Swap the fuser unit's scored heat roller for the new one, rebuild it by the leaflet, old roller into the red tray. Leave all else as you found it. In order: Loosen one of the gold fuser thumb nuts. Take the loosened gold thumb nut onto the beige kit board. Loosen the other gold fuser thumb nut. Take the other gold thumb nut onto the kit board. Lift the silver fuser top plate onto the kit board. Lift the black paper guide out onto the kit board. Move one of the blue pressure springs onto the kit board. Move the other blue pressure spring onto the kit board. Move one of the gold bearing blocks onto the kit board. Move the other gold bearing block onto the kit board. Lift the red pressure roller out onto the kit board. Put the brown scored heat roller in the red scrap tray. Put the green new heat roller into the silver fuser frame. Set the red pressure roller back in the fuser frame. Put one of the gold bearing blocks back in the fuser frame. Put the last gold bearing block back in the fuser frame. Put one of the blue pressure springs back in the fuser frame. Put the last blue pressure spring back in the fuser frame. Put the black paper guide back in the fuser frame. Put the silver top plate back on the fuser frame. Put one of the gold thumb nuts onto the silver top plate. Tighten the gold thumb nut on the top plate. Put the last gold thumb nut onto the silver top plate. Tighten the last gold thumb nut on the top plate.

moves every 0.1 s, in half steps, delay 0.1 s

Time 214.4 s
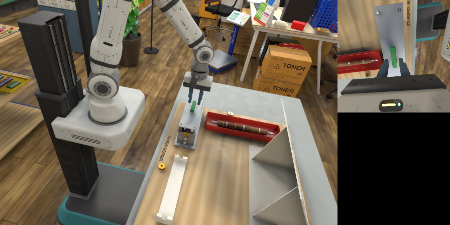C539 R539646452500600500405500531033e472524445

R581518540500542500500
R592538545500544500500
R593548544500542500500
R591552544501540499500
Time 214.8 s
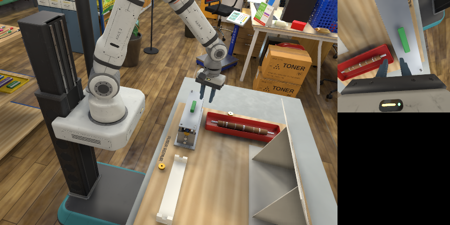C539 R554649459500600500416500554033e485528449

R591556544501540499500
R589558542501540499500
R589560542501540499500
R586560542501540499500
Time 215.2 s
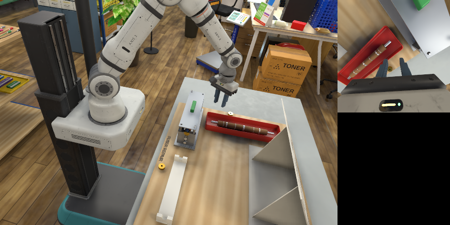C539 R575662469500600500438500578033e509543456

R576554539501540499500
R559542528501536499500
R539528517501528499500
R517512508501516499500
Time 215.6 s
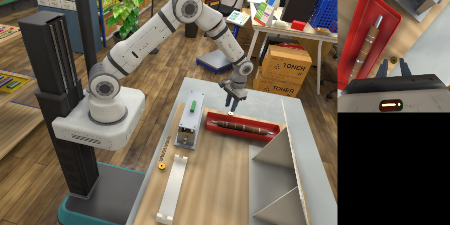C539 R589672476500600500461500592033e520554460

hold
hold
hold
R501514499
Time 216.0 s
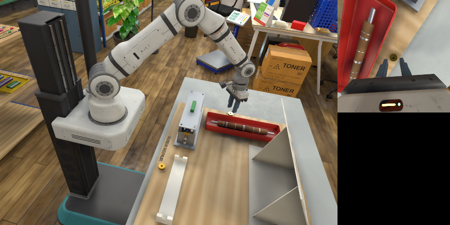C539 R591673476500600500465500594033e521555460

R501530499
R501538499
R500534500
R500522500
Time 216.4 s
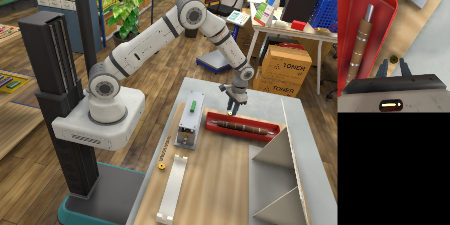C539 R591679476500600500465500594033e523558460

R500512500500500500482
R500504500
hold
hold
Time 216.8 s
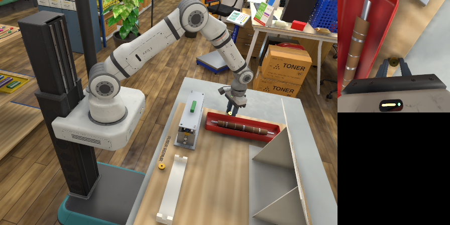C539 R591682476500600500465500594028e524559461

hold
hold
R500496500500498500500
R500482500500494500500
R496464502500486500500
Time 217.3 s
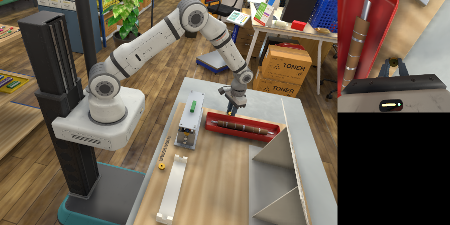C539 R591681476500600500465500594023e524559461

R482444502500458500500
R466434504499428499500
R452430504499410499500
R441434505499404501500
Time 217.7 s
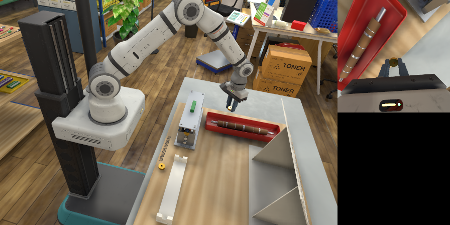C539 R586669477501600500433500574023e515549460

R434440506499404501500
R431446506499404501500
R431448506500404500500
R430452508500404500500
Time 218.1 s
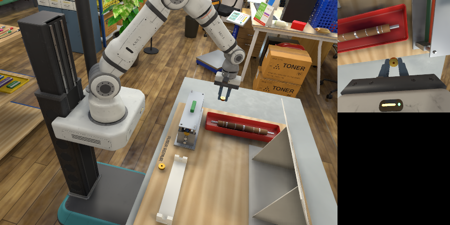C539 R573657478500600500401500514023e501538458

R428456507499404501500
R428460507497404500500
R428464507500404500500
R430470508500404500500
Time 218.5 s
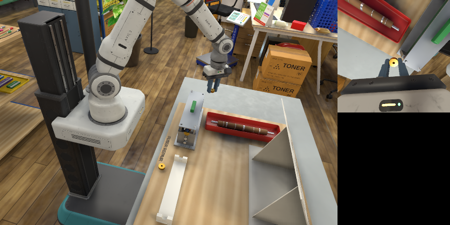C539 R558648480500600500415500447023e487530456

R434476506500406500500
R437484506499406501500
R442496506499406501500
R452508504500410500500
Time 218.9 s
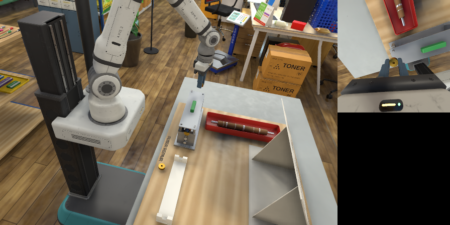C539 R545644481500600500460500408023e478526455

R469520504500430500500
R484524502500454500500
R494518500500478500500
hold
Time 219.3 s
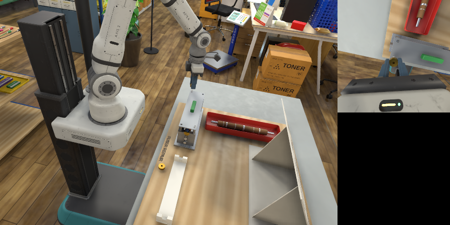C539 R538647482500600500511500401023e475525455

hold
R500500500
hold
R500504500
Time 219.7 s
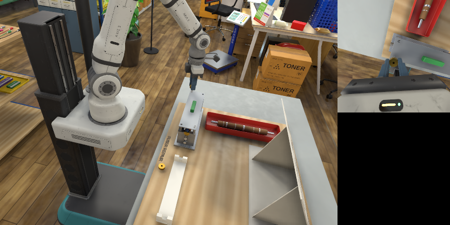C539 R538648482500600500514500401023e476526455

R500508500
R501510501
R503510500
R500512500
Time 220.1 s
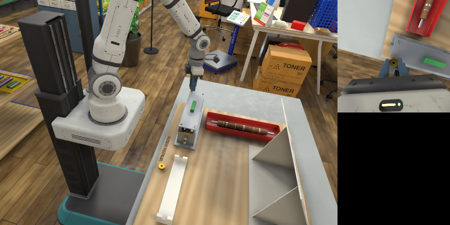C539 R538650482500600500513500401023e477526456

R499512499
R500512500
R500510500
R500510500
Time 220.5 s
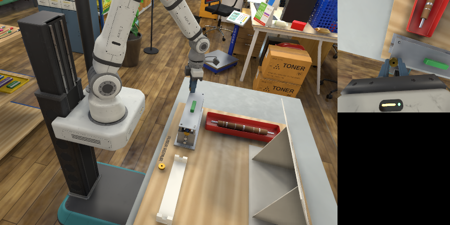C539 R538653482500600500513500401023e479527456

R500508500
R500500500
hold
hold
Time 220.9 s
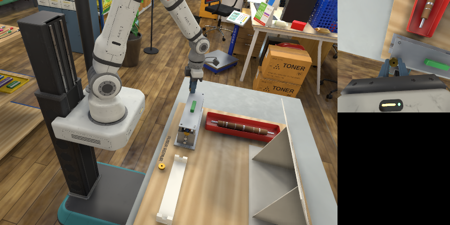C539 R538653482500600500513500401023e479527456

hold
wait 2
R500500500500548500500
R500500500500598500500
R500500500500620500500
